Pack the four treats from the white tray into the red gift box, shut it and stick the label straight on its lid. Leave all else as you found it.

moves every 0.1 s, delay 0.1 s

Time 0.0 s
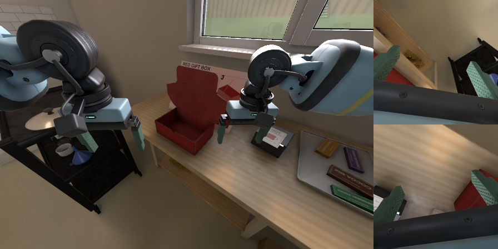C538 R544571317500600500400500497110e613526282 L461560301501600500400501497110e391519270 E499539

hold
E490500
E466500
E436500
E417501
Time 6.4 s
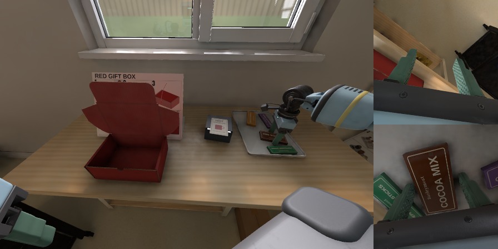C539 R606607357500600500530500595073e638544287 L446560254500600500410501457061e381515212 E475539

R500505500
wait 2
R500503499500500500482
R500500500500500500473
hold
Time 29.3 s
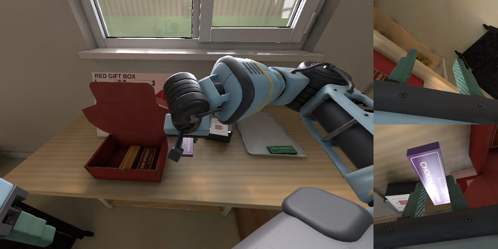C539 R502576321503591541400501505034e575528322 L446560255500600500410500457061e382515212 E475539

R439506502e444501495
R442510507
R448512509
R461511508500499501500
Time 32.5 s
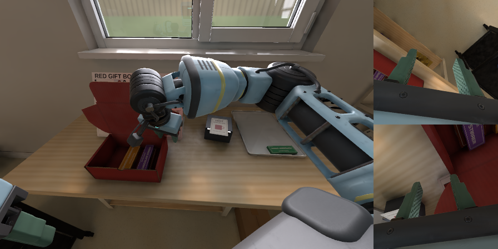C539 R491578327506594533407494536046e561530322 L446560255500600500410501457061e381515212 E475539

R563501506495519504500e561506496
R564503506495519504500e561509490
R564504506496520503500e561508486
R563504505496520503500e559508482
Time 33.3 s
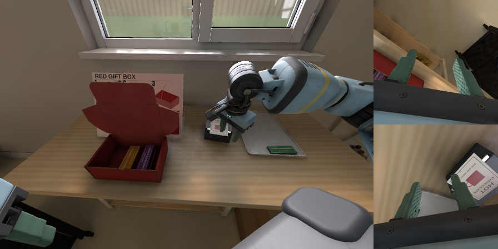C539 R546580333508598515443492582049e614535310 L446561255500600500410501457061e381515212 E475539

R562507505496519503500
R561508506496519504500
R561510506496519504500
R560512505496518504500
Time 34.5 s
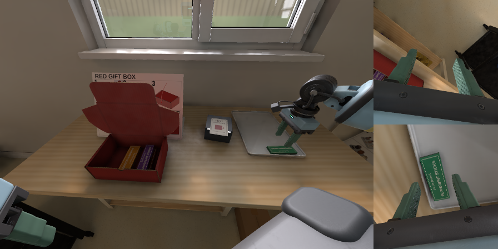C539 R601592339500600500500500600052e645543275 L446561255500600500410501457061e381515212 E475539

R508514500500499500500e503504496
R512519500500498500500e504504494
R512521499500498500500e504502493
R508520499e503501496
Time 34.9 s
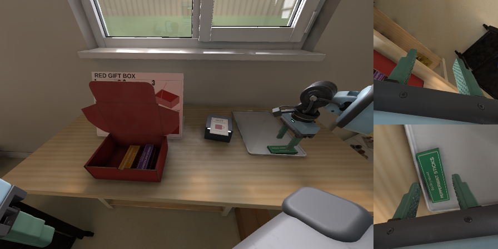C539 R604597338500600500498500600052e646543273 L446560254500600500410500457061e381515212 E475539

R505518500e502501498
R502514500e500501500
R501511500
R500506500
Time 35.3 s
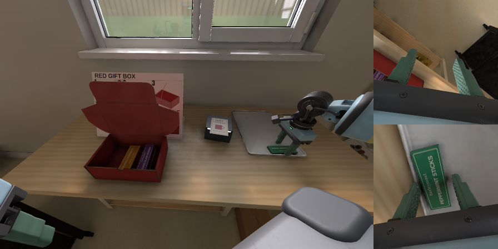C539 R606605338500600500497500600052e646544272 L446560254500600500410500457061e382515212 E475539

hold
hold
R500502500
R500501500500500500482
hold
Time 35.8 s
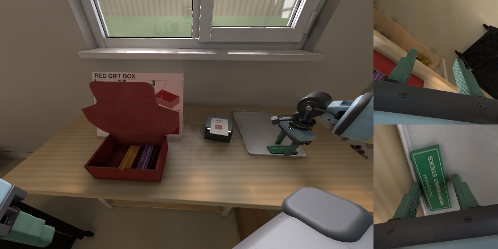C539 R606605338500600500497500600052e646544272 L446560254500600500410501457061e382515212 E475539

hold
hold
hold
hold
R499489500
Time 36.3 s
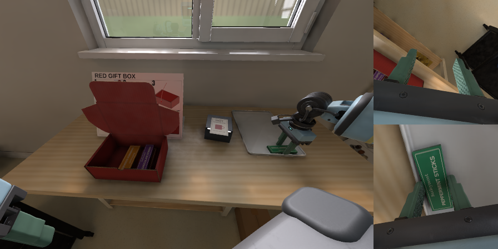C539 R606605338500600499497501600039e646544272 L446560254500600500410501457061e382515212 E475539

R496477500501498500500
R482467498500495500500
R467463495500491500500
R453466493500487500500
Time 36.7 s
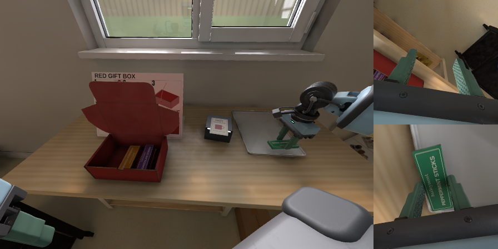C539 R601594337500600500492500600039e646543273 L446560254500600500410500457061e381515212 E475539

R445475492499485500500
R440481492499483500500
R439486491500483500500e476491536 Le500500500
R439489491500483500500
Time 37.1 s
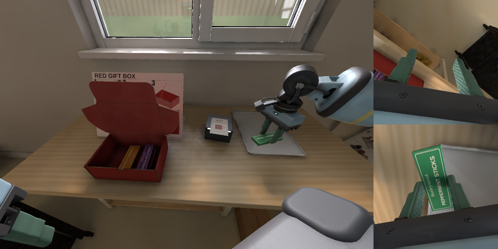C539 R577584333500600500469500595039e639542285 L446560254500600500410500457061e382515212 E475539

R438490491500483501500
R438493490499483501500
R438493491500483501500
R438494492500483501500e453491535
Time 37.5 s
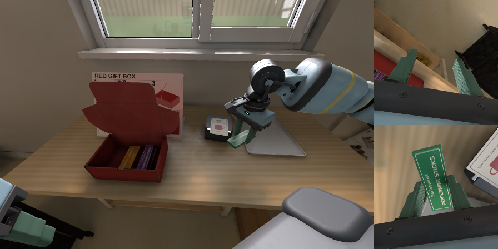C539 R550580329500600500445500584039e625538302 L446560254500600500410500457061e381515212 E475539

R438495491500483500500e449489532
R437495491500482500500e447491528
R437496492500482501500e444492524
R438496493500483501500e442492519
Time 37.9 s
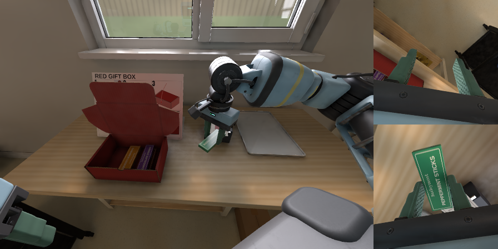C539 R523578325501600500425501566039e602534316 L446560255500600500410500457061e381515212 E475539

R438496494500483501500
R438497495500483501500
R438498497500483500500
R437499499501483500500
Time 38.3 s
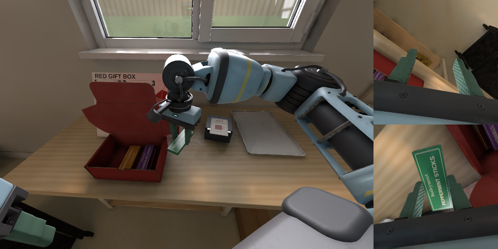C539 R496576322500600499411501545039e576531322 L446560255500600500410500457061e381515213 E475539

R438500500501483501500
R438502503500484501500
R439504505500485501500
R441508506500486501500
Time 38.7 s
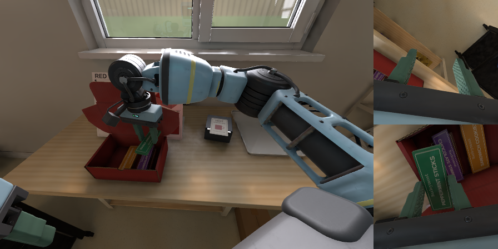C539 R468576322501600499402501521039e548531320 L446560255500600500410500457061e381515213 E475539

R446511507501488501500
R459512507501492500500
R474509505501495500500
R488505504
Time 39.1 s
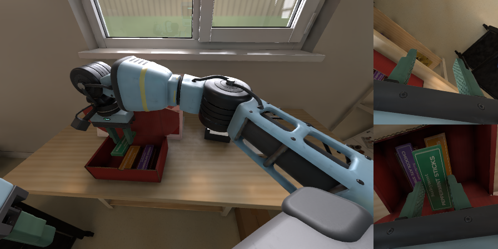C539 R447581323501600499400501506039e524534310 L446560255500600500410500457061e382515213 E475539

hold
hold
hold
R500508501
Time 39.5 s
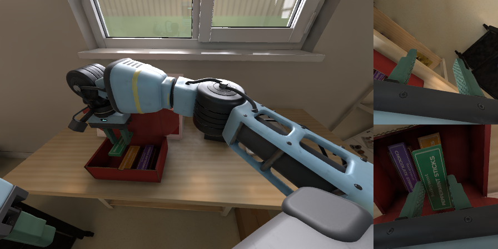C539 R446581324500600500400500505039e521534307 L446560255500600500410500457061e381515212 E475539

R500517501
R500526500
R500532500
R500532500
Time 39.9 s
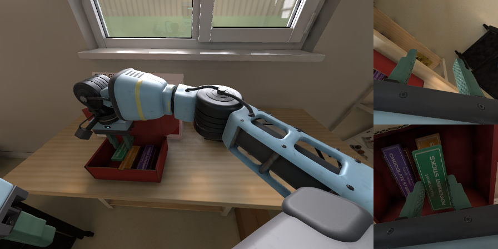C539 R445590324500600500400500505039e521538308 L446560255500600500410500457061e381515212 E475539

R500528500
R501521500
R501515500500500500511
R500507500
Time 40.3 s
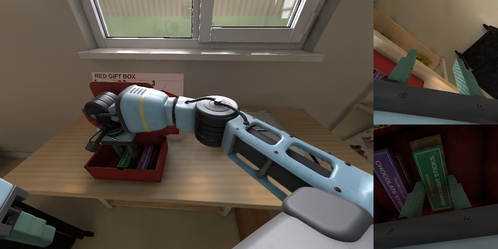C539 R446601324500600500400500505039e521544308 L446560255500600500410501457061e381515212 E475539

hold
hold
R500498500
R500489500
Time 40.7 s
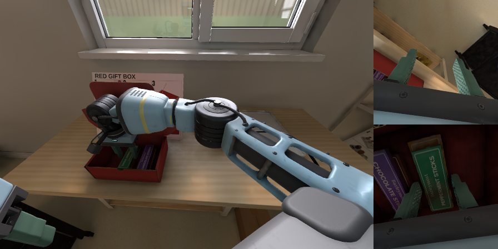C539 R446602324500600500400500505050e521545308 L446560255500600500410501457061e381515212 E475539

R500477500
R504463500500501500500
R511454499499502501500
R527454497498505502500e531473517
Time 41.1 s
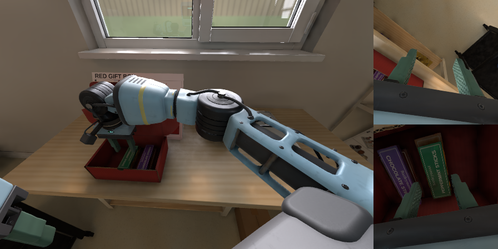C539 R447590324500600500400500506050e522540309 L446560255500600500410501457061e382515212 E475539

R542461495497509502496
R552469495496511502500
R555475496496512502495 L499500501500499500500
R557478497495513502500 L494499509499494497500
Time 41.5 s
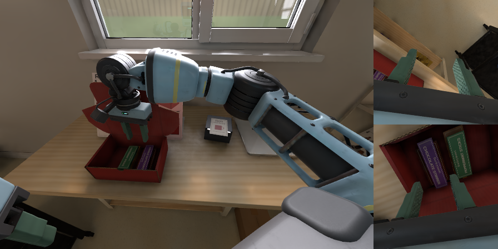C539 R465574323496600496402497519042e541531318 L446561255500600500410501457061e381516212 E475539

R558479499495514502497 L488499519498486494494
R557481502494515503500 L479499532496477491500
R557481506494516503497 L472498543495470488492e496512499
R556481512493518503500e558498495 L469497549495466486500e498510502
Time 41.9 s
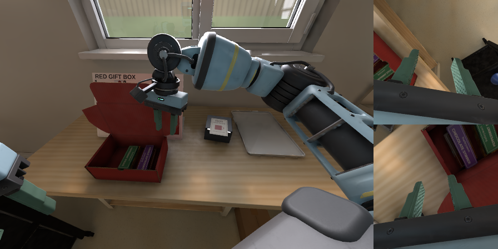C539 R490565323490599490408494540036e567530322 L439560265512599498425507435048e380519212 E475539

R550480520492520504495e551497492 L467496551495464485492e500508506
R530481534492522504500 L467496553495463485500e501507508
R505485547492523504500 L466497554496464486493e503507512
R482490551493521504500 L465498554495464486500e505508516
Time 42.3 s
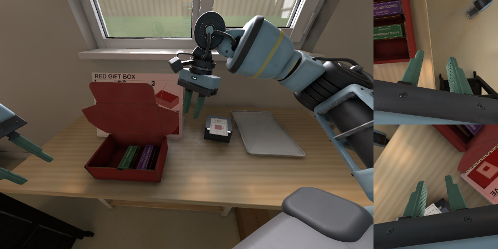C539 R506556335480597484426495567031e587529320 L424558287535594503472513405032e379523214 E475539

R468494549494518504500 L466497554495464485500e508505521
R463497544495515503500 L469496551496466486500
R465499538496513502500 L471496546497469488500
R471500530498510502500 L477496538497475491500
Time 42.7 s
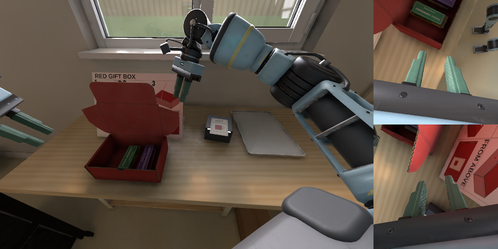C539 R494553355470594481445499584031e572527322 L410556309549585518524506403031e383525223 E475539

R477500523499507501500 L483497528498482493500
R486500514500504501500 L491498517499489496500
hold
L501499501501499500500
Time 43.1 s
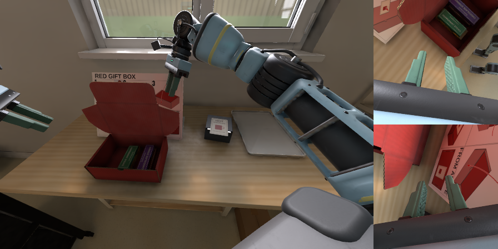C539 R485553363467593482453500588031e556525320 L403556320552581527547499411031e387527230 E475539

L501499500
hold
B500501499
B500504496
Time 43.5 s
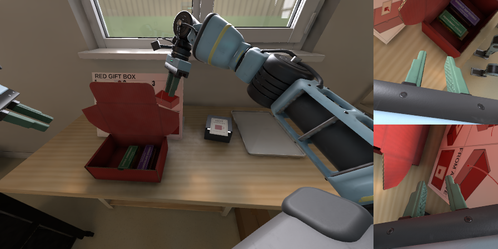C539 R485553363467593482453500588031e556526321 L403555320552581527547500412031e387527230 E475539

B500508492
B500513488
B499516485
B499520482
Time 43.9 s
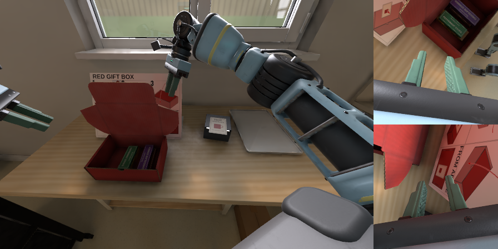C539 R485553363467593483453500588031e556526321 L403555320552581527547500412031e387527229 E475539

B500523479
B500526475
B500529473
B500531471
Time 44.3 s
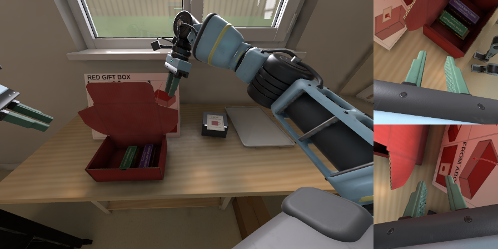C539 R485553363467593483453500588031e556526322 L403555320552581527547500412031e388527229 E475539

B500533469
B500535467
B500537465
B500538464
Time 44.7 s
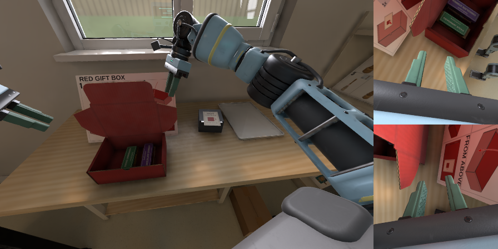C539 R485553363467593483453500588031e556526322 L403555320552581527547500412031e388527229 E475539

B501538464
B501538464
B500537464
B500537465
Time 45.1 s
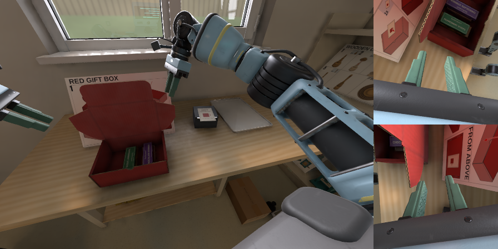C539 R485553363467593483453500588031e556526322 L403555320552581527547500412031e388527229 E475539

B500536466
B500535467
B500533469
B500531471
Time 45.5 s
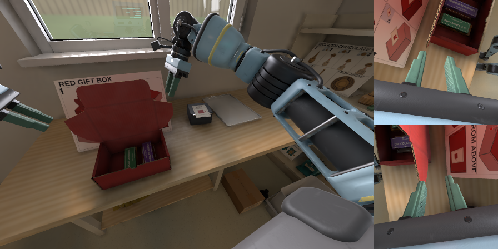C539 R485553363467593483453500588031e556526322 L403555320552581527547500412031e388527229 E475539

B500528474
B500525476
B500522479
B500519482
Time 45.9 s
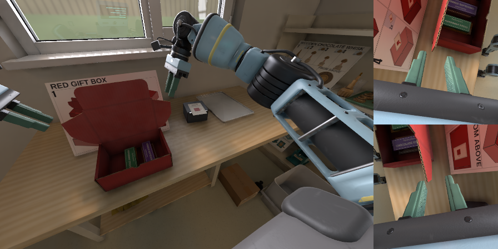C539 R485553363467593483453500588031e556526321 L403555320552581527547500412031e387527229 E475539

B500515486
B500511489
B499507493
B499504497
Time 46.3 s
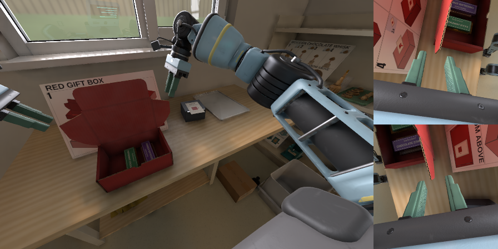C539 R485553363467593483453500588031e556526321 L404555320552581527547500412031e387527230 E475539

hold
hold
hold
hold
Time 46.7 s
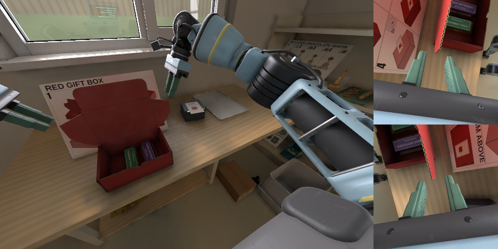C539 R485553363467593483453500588031e556526320 L404555320552581527547500412031e387527230 E475539

hold
R495506498 L505505503
R491513496 L510511506
R490518495 L513516507
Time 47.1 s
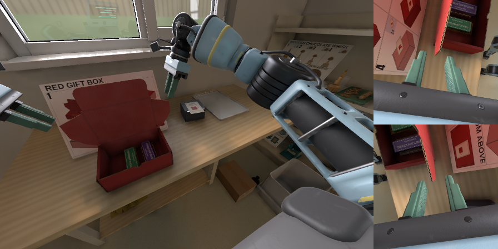C539 R484555362467593483453500588031e556526321 L405557321552581528547500412031e387527230 E475539

R491520495 L512518506
R492519496 L511517505
R494516497500500500469 L509513505500500500469
R497509498 L505508503
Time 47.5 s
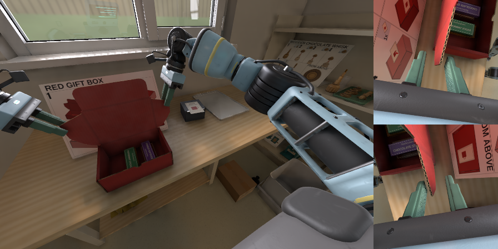C539 R480563360467593482453500588031e556530321 L410564323552581527547500412031e387530232 E475539

hold
hold
hold
hold
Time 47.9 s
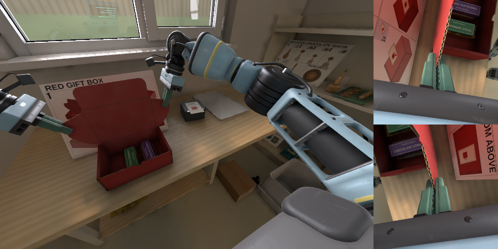C539 R480564360467593482453500588002e556532322 L411565324552581527547500412002e387531232 E475539

R500500500500502500500 L500499499500499500500
R501500498500508500500 L502499497500493500500
R503500495500515500500 L503500494500485500500
R503500491500521500500 L506500492500479500500
R503500490500525500500 L508500491500475500500
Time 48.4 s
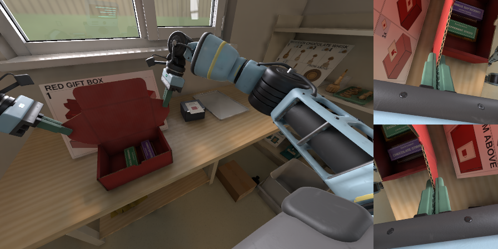C539 R480564359465593486464500593002e561532322 L412565323548581533557500418002e385530227 E475539

R502499488500529500500 L510499491500471500500e490485473
R500499487500532500500 L511499492500469500500e495477477
R498499487500531500500 L512499493500469500500e501472485
R497499488499530499500 L512499494500470500500e506472494
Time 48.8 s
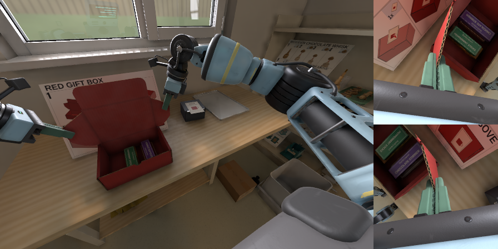C539 R481564354462592502505500600002e572531323 L415565319530581551585501448002e380524216 E475539

R496500489499530499500 L512500496499471500500
R495500489500530499500 L512500498499471500500e510485510
R494500490500530499500 L513500500500470500500e511493518
R492500490500531500500 L513500501500469500500e514494524
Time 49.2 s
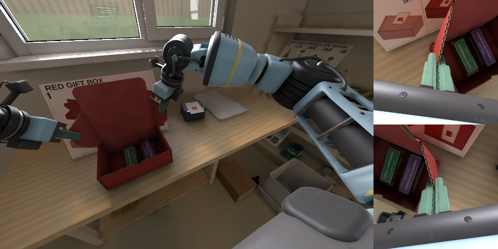C539 R479564348467592519549500587002e572527322 L421565317506581559600500490002e383514216 E475539

R491500491500531500500 L513499503500468500500e517496529
R491500492500529500500 L512500503500470500500
R492501493501527501500e480488496 L510501503501473501500
R494501493503523502500 L509501502503477502500
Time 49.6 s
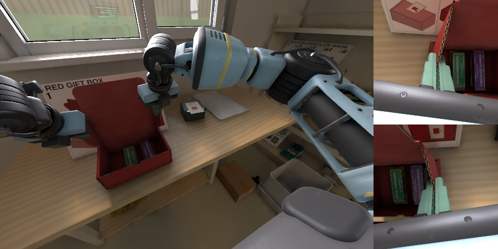C539 R476564344478592531582500557002e565522321 L427565318479581555593500536002e390512227 E475539

R497502492505517503500 L507502499506483503500
R501505492508510504500 L505505494509491504500
R504507491511504505500 L504507490511496506500
R507509490514501507500 L505509488514499508500
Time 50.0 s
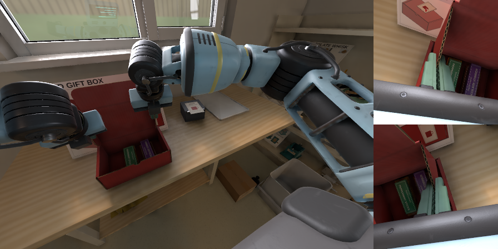C539 R474566341482588543594502535002e561520320 L430567318463575555582498557002e396510234 E475539

R508511489516500507500 L505511488515500509500
R508513489516500507500 L505513488516500509500e502506507
R507514490516499507500 L504513489515501509500e505507510
R508513493515497505500 L503512490512504509500e503508508
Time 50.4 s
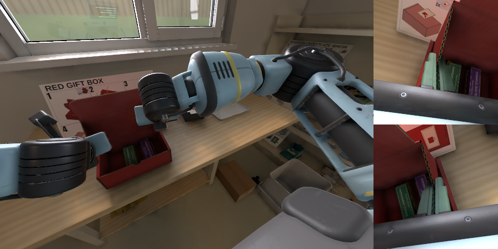C539 R477570336472573562593505536002e567521321 L432571313455555570582495557002e396513236 E475539

R507511495513495502500 L501510491509505508500
R506508497510494500500 L499507493506506507500
R505506499506495498500 L499505495503506505500
R503503500503497498500 L499502497
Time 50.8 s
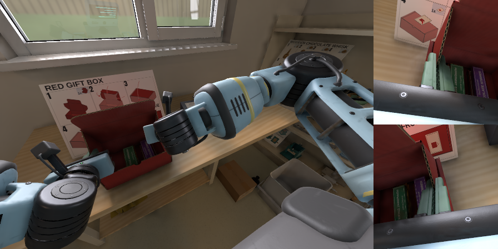C539 R479574334463559572590503544002e570525321 L433575309455537581587499549002e397516238 E475539

L500501498500501500500
hold
hold
R500501501500501499524
